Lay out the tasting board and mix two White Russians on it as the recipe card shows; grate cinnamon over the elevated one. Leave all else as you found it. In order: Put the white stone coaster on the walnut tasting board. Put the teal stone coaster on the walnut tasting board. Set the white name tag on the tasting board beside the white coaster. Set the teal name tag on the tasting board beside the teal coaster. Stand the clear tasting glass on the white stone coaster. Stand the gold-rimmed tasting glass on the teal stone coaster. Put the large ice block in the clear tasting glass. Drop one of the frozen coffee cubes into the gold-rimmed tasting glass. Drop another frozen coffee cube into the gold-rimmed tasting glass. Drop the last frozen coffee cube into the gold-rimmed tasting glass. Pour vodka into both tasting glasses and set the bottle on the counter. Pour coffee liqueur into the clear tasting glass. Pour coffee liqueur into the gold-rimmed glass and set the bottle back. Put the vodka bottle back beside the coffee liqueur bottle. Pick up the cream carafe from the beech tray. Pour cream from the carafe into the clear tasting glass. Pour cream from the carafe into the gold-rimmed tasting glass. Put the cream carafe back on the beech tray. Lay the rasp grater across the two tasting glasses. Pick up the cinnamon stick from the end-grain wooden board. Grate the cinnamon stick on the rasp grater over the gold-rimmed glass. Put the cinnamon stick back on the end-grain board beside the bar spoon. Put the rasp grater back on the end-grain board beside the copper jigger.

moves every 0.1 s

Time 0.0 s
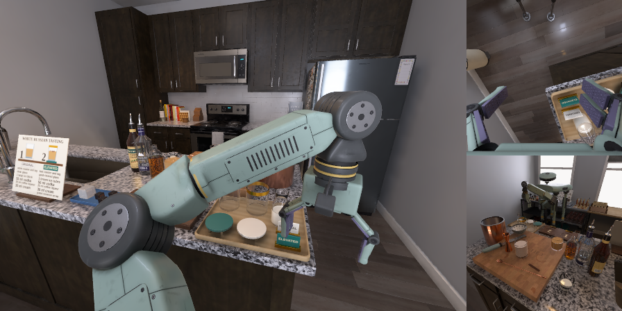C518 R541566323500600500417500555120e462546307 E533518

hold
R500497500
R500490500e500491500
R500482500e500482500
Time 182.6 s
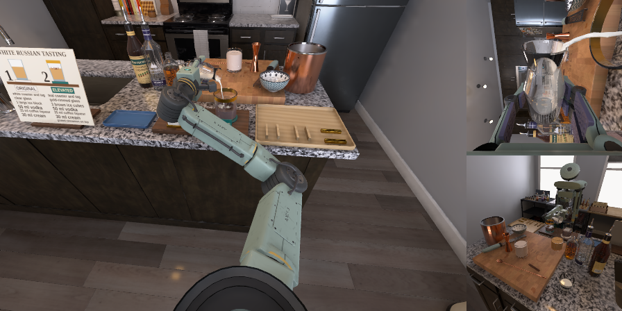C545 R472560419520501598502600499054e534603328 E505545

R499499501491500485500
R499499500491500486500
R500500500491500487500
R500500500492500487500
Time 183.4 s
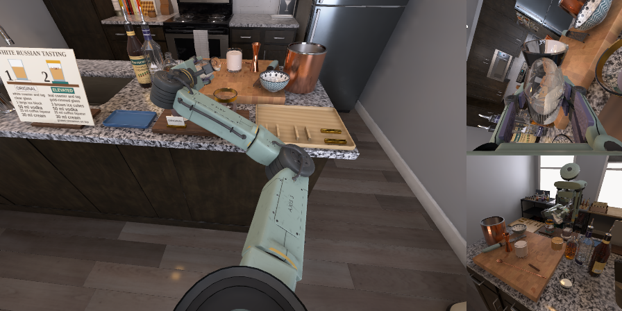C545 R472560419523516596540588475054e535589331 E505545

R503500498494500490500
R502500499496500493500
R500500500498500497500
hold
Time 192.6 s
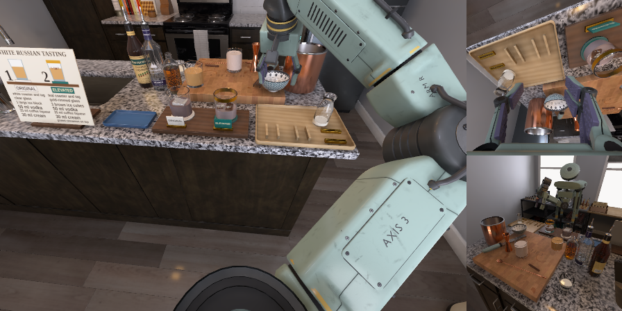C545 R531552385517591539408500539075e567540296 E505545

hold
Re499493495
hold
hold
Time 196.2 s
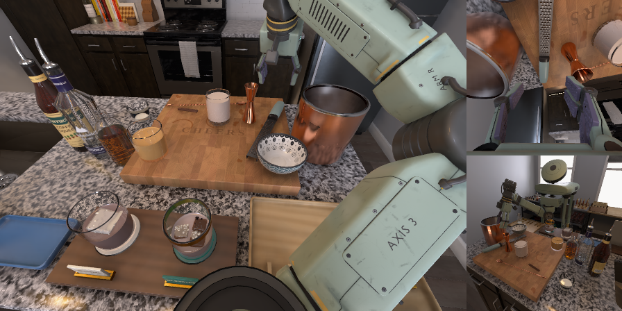C545 R531552385517591539408500539075e567536293 E505545

hold
hold
Re498491494
hold
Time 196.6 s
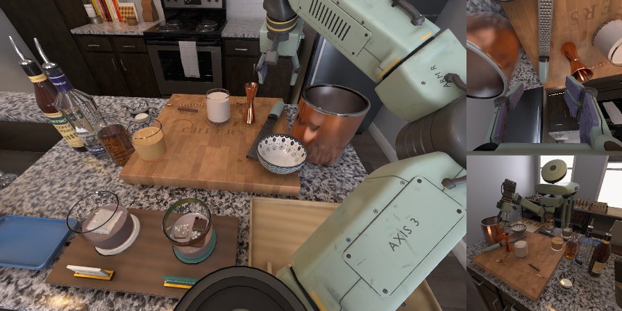C545 R531552385517591539408500539075e567534293 E505545

Re499492495
hold
hold
hold
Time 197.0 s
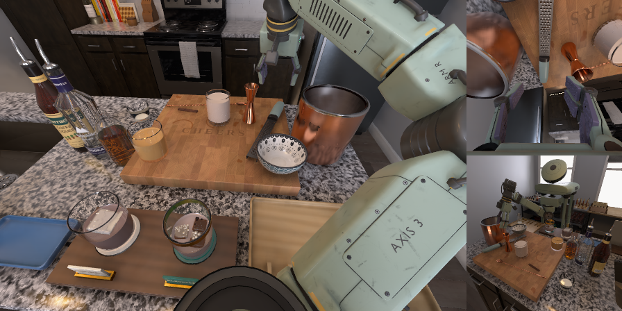C545 R531553385517591539408500539075e566533291 E505545

R500501501500500500473
R502503505497500501500
R505506510494501503500
R507513515491501504500
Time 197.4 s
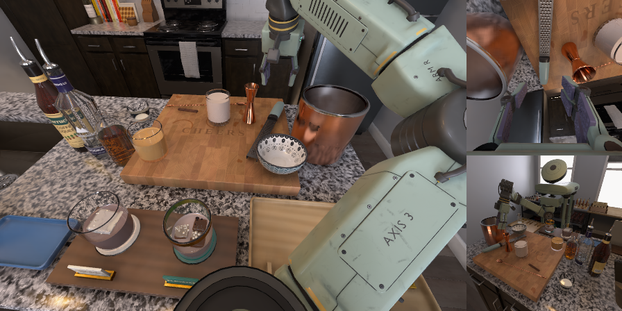C545 R532554387514593533408500540058e565533294 E505545

R508520518490501504500
R508527517491501504500
R507532515493501503500
R506536512494501503500e498516512
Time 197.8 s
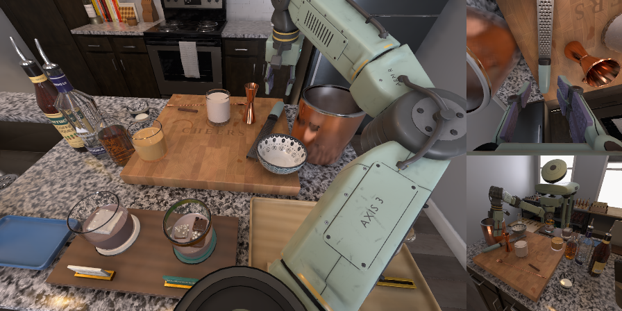C545 R535566394509597521409500541048e562539303 E505545

R505538511495500502500e500516510
R504537508496500501500e502516507
R503535505498500501500
R502534503
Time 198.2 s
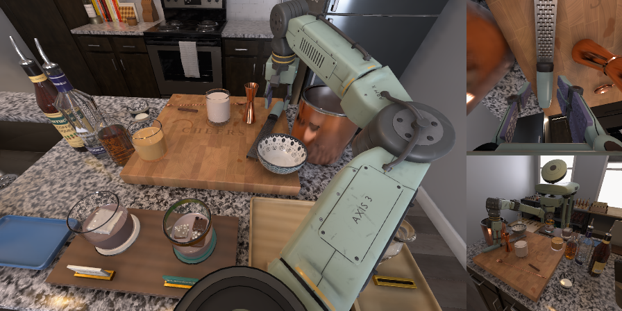C545 R537580397508598516409500541048e562546306 E505545

R501530501
R500521500
R500511500
hold
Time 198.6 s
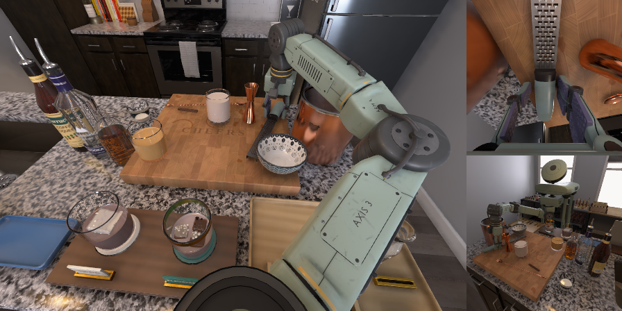C545 R537589397507598516409500541048e565551306 E505545

hold
R500500500
hold
R500500500500500500476
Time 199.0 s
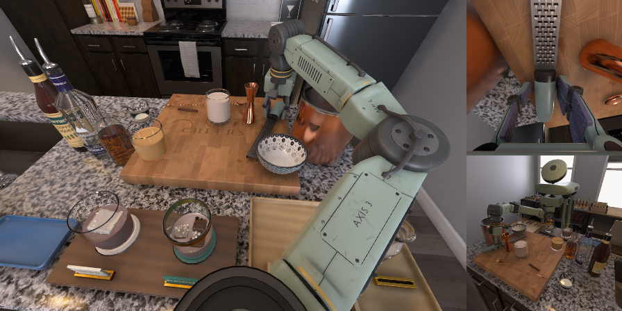C545 R537589397507598516409500541048e565551306 E505545

hold
hold
hold
hold
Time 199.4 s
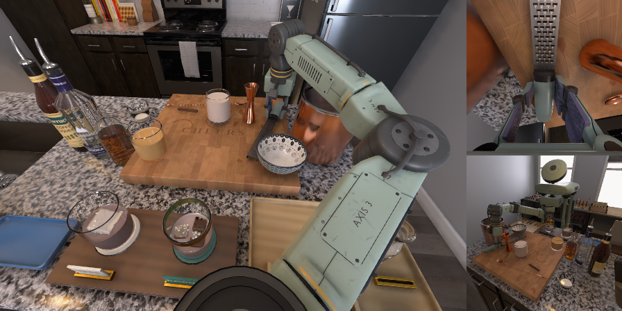C545 R537589397507598516409500541036e565551306 E505545

hold
hold
R500498500500502500500
R500496500500504500500
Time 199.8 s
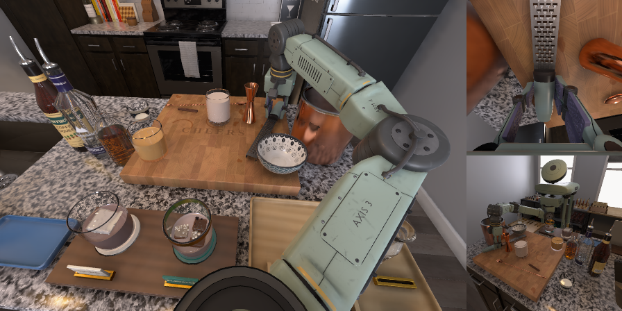C545 R537589397508598516410500543035e565551306 E505545

R499494500500506500500
R499491499500507500500e496491501
R495484493500506500500e497487497
R491476485500505500500e499485493
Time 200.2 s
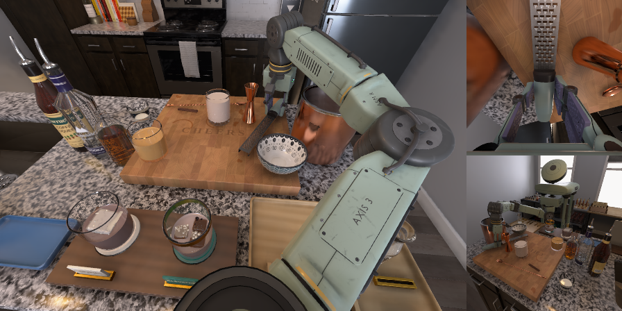C545 R535584396509598515414500551035e564548306 E505545

R485469474e502483489
R481465466e504481485
R478467461e506481481
R477471458e506482480
